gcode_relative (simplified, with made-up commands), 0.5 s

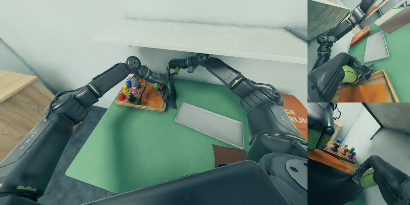R 641 -236 100, 25 27 -93, 65 67 37, 0, tips 20 33 124, 23 47 124, 6 42 123, -10 43 56, -22 42 51. L 484 -159 94, -6 -27 -96, 23 93 -28, 0, tips 20 -47 122, 23 -62 123, 6 -46 125, -10 -43 56, -22 -41 51. Base. Head -12 50. Camera 99 -18 499, 63 -13 -77, -21 -98 0

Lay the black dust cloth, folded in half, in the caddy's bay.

T1 G91 G1 X13.3 Y30.1 Z-14.7 A-1.9 B1.8 C0.3 S0.0
T2 G91 G1 X13.3 Y29.1 Z-13.0 A5.4 B-1.5 C-1.1 S0.0
